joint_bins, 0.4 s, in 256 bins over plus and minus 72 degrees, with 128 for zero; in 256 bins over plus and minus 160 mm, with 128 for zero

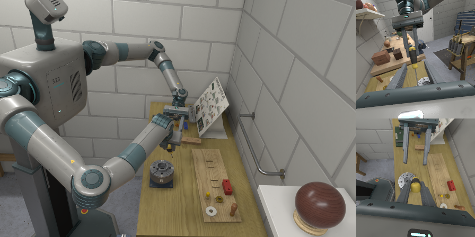R joints 71 17 -80 103 -99 65 -16, 533 138 272, -6 55 -84, 99 14 2, 31. L joints 64 73 -94 112 -20 33 -106, 508 222 276, 19 -92 -35, -98 -18 -6, 60. Torso joints 918. Camera 843 -751 1043, -25 80 -54, 93 35 8

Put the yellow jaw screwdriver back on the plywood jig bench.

115 141 136 131 138 112 101 42 119 120 134 124 144 128 110 119 128
